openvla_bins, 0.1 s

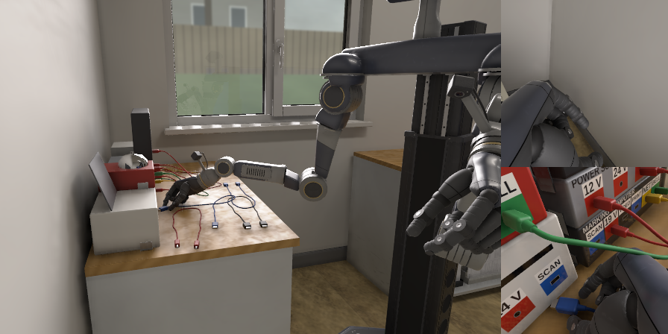R -281 132 1175, -54 78 -31, -67 -17 73, 13, tips 16 27 124, 15 66 125, 6 43 74, -10 40 66, -22 39 59. L 214 84 419, -73 66 18, 4 -23 97, 18, tips 15 -24 124, 15 -71 125, 6 -43 74, -10 -40 66, -21 -39 60. Base. Camera 1175, 0 -97 -23

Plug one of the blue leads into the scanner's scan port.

128 128 128 128 128 128 34 128 128 128 128 128 128 128 128 128 128 128 128 128 128 128 128 128 128 128 128 128 49 128 128 128 128 128 128 128 128 128 128 128 128 128 128 128 128 128 128
